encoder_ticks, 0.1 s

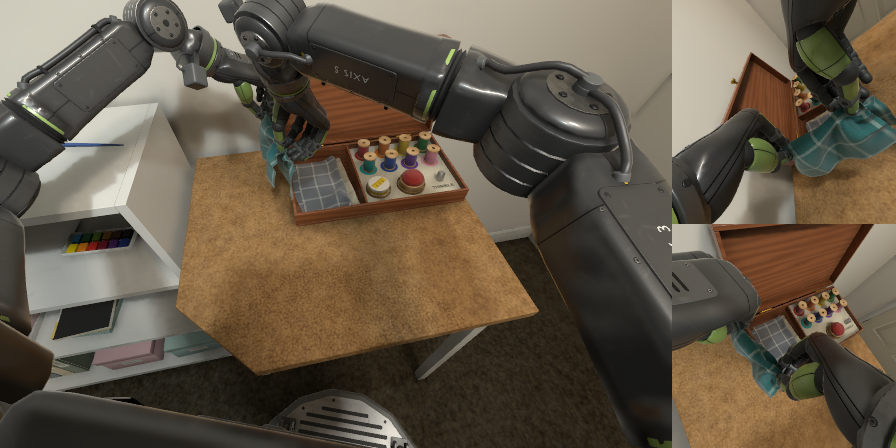R joints 99 -12 -85 60 -103 91 -67, 512 171 186, -15 39 -91, 77 -53 -35, 0, tips 16 44 122, 22 56 125, 4 54 124, -12 50 122, -27 51 110. L joints 83 48 -67 78 97 -63 -32, 607 233 185, 18 -4 -98, -56 82 -13, 0, tips 13 -41 124, 21 -51 126, 2 -50 126, -13 -47 121, -28 -49 109. Torso joints 331. Base. Head 9 52. Camera 98 14 513, 61 9 -79, 15 -99 0
3175,1917,1083,2735,871,3082,1281,0,16,44,122,22,56,125,4,54,124,-12,50,122,-27,51,110,2993,2600,1281,2938,3151,1328,1688,0,13,-41,124,21,-51,126,2,-50,126,-13,-47,121,-28,-49,109,331,0,0,2048,2147,2636

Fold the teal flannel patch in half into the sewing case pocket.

3165,1868,1076,2641,874,3077,1277,0,18,63,112,20,41,119,4,49,122,-12,50,122,-27,51,110,2981,2573,1287,2881,3162,1329,1627,1,19,-71,111,19,-32,118,4,-40,121,-13,-48,121,-28,-49,109,331,0,0,2048,2146,2636
